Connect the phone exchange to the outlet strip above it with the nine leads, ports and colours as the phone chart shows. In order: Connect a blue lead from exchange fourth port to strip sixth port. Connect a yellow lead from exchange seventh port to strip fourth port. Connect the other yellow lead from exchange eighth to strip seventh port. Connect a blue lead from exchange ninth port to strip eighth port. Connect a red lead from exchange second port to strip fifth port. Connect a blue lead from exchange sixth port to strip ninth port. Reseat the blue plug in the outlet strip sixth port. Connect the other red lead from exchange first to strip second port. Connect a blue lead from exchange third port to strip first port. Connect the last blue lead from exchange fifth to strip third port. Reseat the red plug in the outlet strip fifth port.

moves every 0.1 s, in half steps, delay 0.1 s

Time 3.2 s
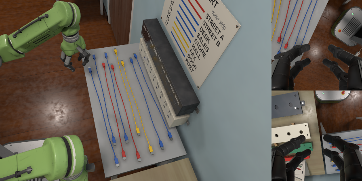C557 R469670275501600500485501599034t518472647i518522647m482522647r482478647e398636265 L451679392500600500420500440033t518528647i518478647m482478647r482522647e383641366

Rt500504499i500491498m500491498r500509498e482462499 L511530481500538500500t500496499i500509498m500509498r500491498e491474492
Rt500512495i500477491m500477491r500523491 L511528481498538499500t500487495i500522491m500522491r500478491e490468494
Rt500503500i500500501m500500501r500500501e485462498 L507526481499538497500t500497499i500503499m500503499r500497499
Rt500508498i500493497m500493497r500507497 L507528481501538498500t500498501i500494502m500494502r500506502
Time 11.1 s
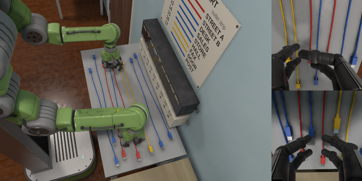C557 R513722323500600500596500528021t518482647i518518646m482518646r482482647e437653315 L484722425500600500404500473005t518473614i518451649m482451649r482491634e409649411

Lt500500495i500481495m500481495r500492491
Lt500501496i500481494m500481494r500495492
Lt500502497i500484494m500483494r500497493
Lt500501496i500487495m500487495r500498494
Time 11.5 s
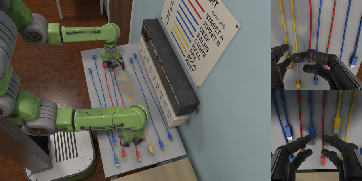C557 R513722323500600500596500528021t518482647i518518646m482518646r482482647e437653315 L484722425500600500404500473029t518471605i518426643m482426644r482480622e409649411

Rt500509500i500511500m500510500r500509500 Lt500501496i500491497m500490496r500498494
Rt500527488i500517502m500515502r500517493 Lt500500497i500493498m500492497r500499494
Rt500532480i500519503m500519503r500517493 Li500494498m500493497r500499494
Rt500530477i500519502m500519502r500517492 Lt500501497i500493497m500494497r500499494
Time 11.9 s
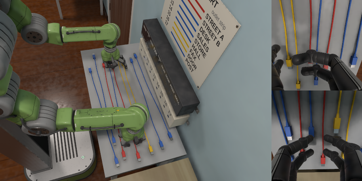C557 R513722323500600500596500528014t518499642i518529647m482528647r482492644e437653315 L484722425500600500404500473042t518472601i518414639m482413639r482478614e409649411

Rt500523474i500519500m500519500r500516490 Lt500501497i500493497m500494497r500500494
Rt500516480i500519499m500519499r500515490 Lt500502497i500493496m500494497r500500494
Ri500519498m500519498r500514489 Lt500502497i500493495m500495497r500500494
Rt500503491i500519497m500519497r500511490 Lm500495497r500500494
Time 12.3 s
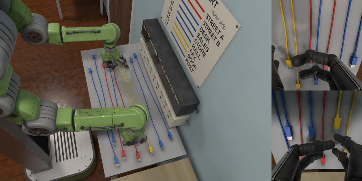C557 R513722323500600500596500528006t518527614i518549649m482547649r482509634e437653315 L484722425500600500404500473051t518473598i518406636m482407635r482477608e409649411

Ri500519495m500519495r500508491 Lm500496497r500501494
Rt500499496i500519494m500519494r500505492 Li500498499r500501494
Rt500498497i500517494m500517494r500503494 Lr500501495
Rt500499497i500512496m500513496r500502494
